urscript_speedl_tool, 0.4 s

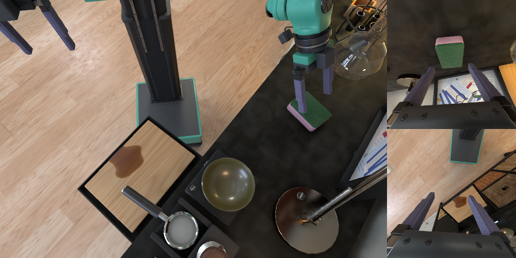R -315 369 352, 0 100 0, 99 0 11, 80. L 297 508 299, 33 83 -45, 81 0 59, 80. Camera 1524, -2 92 39, 100 2 0

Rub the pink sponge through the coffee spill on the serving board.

speedl(in_tool([-0.001, 0.001, 0.000, 0.00, 0.00, 0.00]), a=5) # right
rq_move(0) # right
speedl(in_tool([0.048, -0.001, 0.091, 0.00, 0.00, 0.00]), a=5) # left
rq_move(0) # left
